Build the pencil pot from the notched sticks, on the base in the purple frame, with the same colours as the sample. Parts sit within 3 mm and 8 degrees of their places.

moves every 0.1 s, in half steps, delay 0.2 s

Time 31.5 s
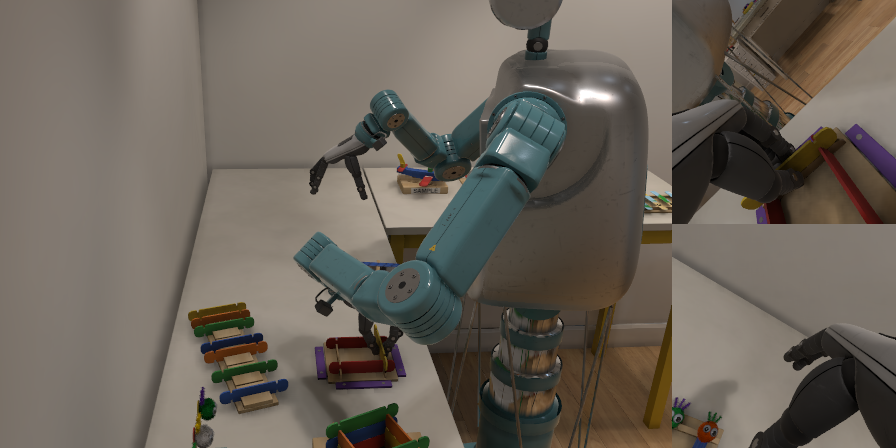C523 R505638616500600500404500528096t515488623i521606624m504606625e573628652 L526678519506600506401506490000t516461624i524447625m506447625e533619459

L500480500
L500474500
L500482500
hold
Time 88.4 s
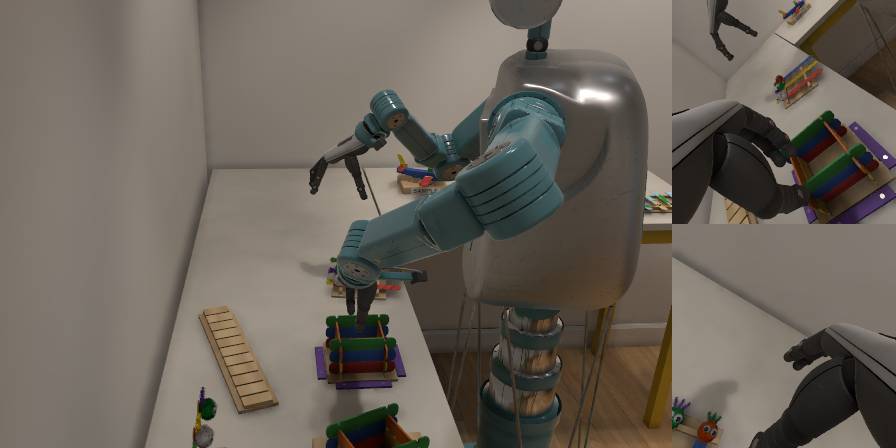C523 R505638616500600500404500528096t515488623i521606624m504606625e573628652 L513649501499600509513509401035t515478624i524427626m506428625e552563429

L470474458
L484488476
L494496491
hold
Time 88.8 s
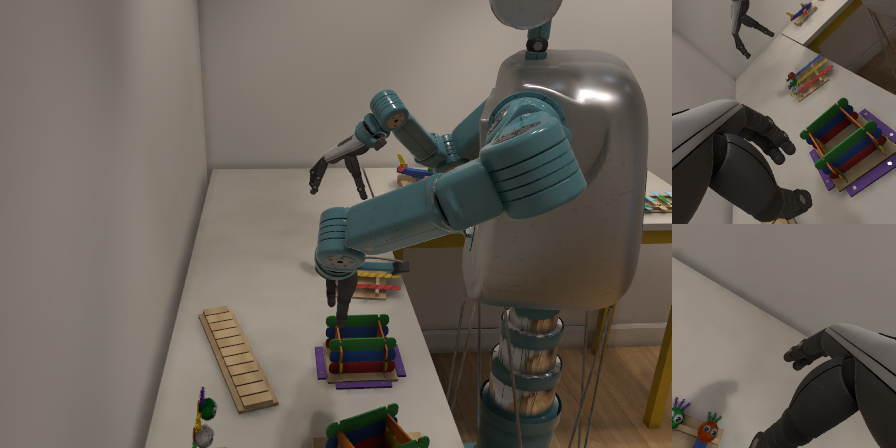C523 R505638616500600500404500528096t515488623i521606624m504606625e573628652 L504640489499599510513510401040t514480624i524425626m507426625e557558428

hold
hold
hold
hold
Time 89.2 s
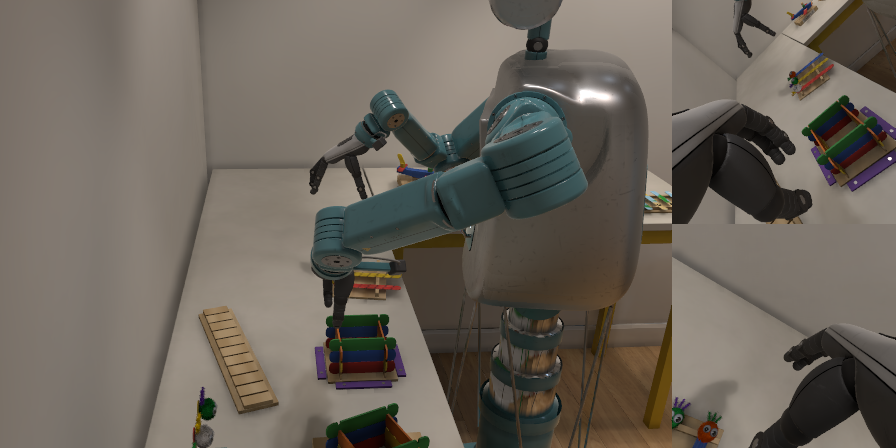C523 R505638616500600500404500528096t515488623i521606624m504606625e573628652 L504640488499600510513510401040t514481624i524425626m507426626e557558428

hold
hold
hold
hold
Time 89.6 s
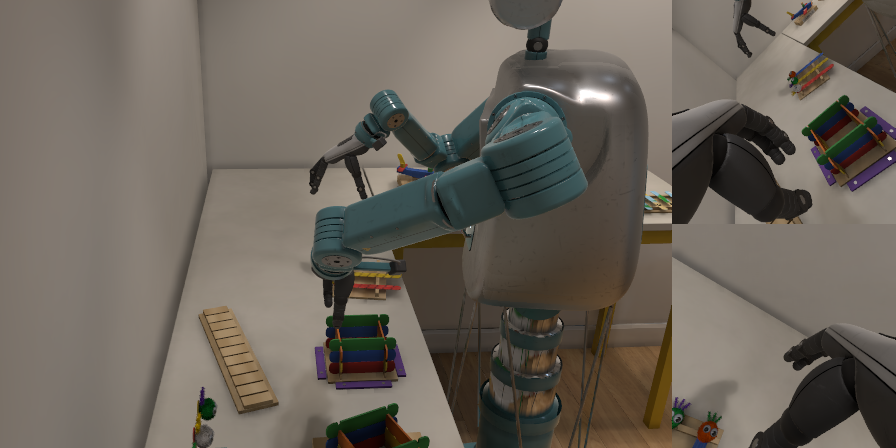C523 R505638616500600500404500528096t515488623i521606624m504606625e573628652 L504640488499600510513510401040t514481624i524425626m507426626e557558428

hold
hold
hold
hold
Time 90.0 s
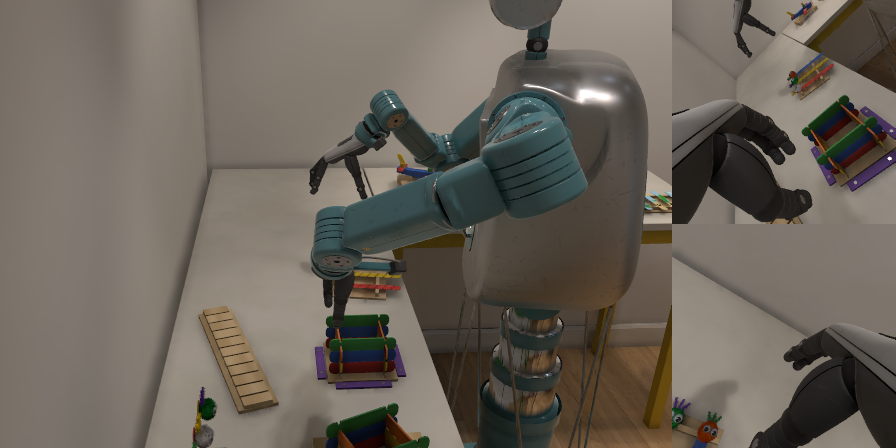C523 R505638616500600500404500528096t515488623i521606624m504606625e573628652 L504640488499600510513510401040t514481624i524425626m507426626e557558428

done
